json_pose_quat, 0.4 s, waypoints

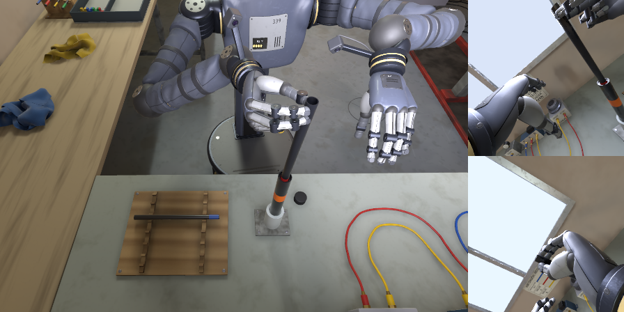R 660 -80 1238, 64 74 21, 76 -65 0, 13, tips 15 33 124, 24 61 126, 6 61 125, -10 41 59, -20 39 54. L 653 74 1111, 47 -16 -87, -82 28 -50, 96, tips 15 12 123, 21 -106 124, 4 -106 125, -13 -107 122, -28 -104 102. Base. Camera 927 -221 1530, -56 7 -83, 14 99 -1
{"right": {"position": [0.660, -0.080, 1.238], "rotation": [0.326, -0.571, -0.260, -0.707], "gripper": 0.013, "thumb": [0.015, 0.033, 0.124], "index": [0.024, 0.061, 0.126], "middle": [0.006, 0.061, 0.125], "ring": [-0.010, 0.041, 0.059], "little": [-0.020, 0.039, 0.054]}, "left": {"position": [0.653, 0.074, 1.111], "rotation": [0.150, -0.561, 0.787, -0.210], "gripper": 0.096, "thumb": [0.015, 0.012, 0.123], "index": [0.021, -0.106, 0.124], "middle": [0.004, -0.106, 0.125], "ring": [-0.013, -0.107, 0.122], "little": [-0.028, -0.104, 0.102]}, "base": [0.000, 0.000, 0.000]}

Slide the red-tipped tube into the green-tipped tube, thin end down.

{"right": {"position": [0.655, -0.085, 1.112], "rotation": [0.330, -0.561, -0.254, -0.716], "gripper": 0.000, "thumb": [0.017, 0.051, 0.118], "index": [0.022, 0.052, 0.123], "middle": [0.005, 0.053, 0.122], "ring": [-0.010, 0.041, 0.058], "little": [-0.019, 0.039, 0.054]}}
